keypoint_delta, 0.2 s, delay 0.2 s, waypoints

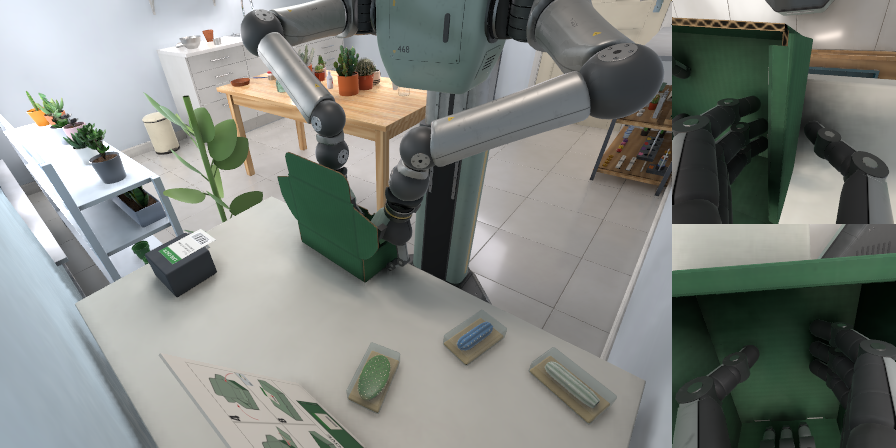R -36 565 743, 0 100 0, 72 -1 69, 50, tips 0 -34 145, 23 33 147, 0 33 146, -23 33 146. L 61 560 633, -22 96 18, 65 28 -71, 35, tips 0 30 144, 23 -31 146, 0 -23 146, -23 -22 146. Base. Camera 1386, -5 58 81, 100 9 0

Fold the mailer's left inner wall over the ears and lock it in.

R501512500491500494509498511t500495501i500496500m500505501r500505501 L496497504495496497526514466t500490498i500507500m500508499r500510499 B500500500
